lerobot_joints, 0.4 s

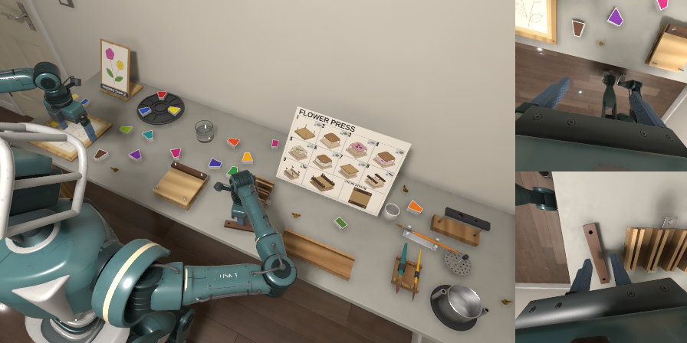R joints 67 57 -73 106 77 -91 -58, 444 -274 62, 1 0 -100, 97 25 1, 34. L joints -22 126 37 114 125 -85 42, 372 284 290, 0 0 -100, 0 -100 0, 110. Torso joints 412. Base. Camera -73 -529 1046, 58 23 -78, 42 -91 4
{"right_j1.pos": 67.1, "right_j2.pos": 57.0, "right_j3.pos": -73.0, "right_j4.pos": 105.6, "right_j5.pos": 77.2, "right_j6.pos": -90.7, "right_j7.pos": -58.0, "right_grip.pos": 31, "left_j1.pos": -21.7, "left_j2.pos": 126.5, "left_j3.pos": 37.4, "left_j4.pos": 114.4, "left_j5.pos": 124.8, "left_j6.pos": -85.2, "left_j7.pos": 41.7, "left_grip.pos": 100, "t1.pos": 411.6, "forward.pos": 0.0, "left.pos": 0.0, "turn_left.pos": 0.0}

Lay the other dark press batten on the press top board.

{"right_j1.pos": 66.2, "right_j2.pos": 58.4, "right_j3.pos": -73.1, "right_j4.pos": 105.8, "right_j5.pos": 76.9, "right_j6.pos": -89.6, "right_j7.pos": -59.2, "right_grip.pos": 31, "left_j1.pos": -21.7, "left_j2.pos": 126.5, "left_j3.pos": 37.4, "left_j4.pos": 114.4, "left_j5.pos": 124.8, "left_j6.pos": -85.2, "left_j7.pos": 41.7, "left_grip.pos": 100, "t1.pos": 411.6, "forward.pos": 0.3, "left.pos": 0.1, "turn_left.pos": 0.0}
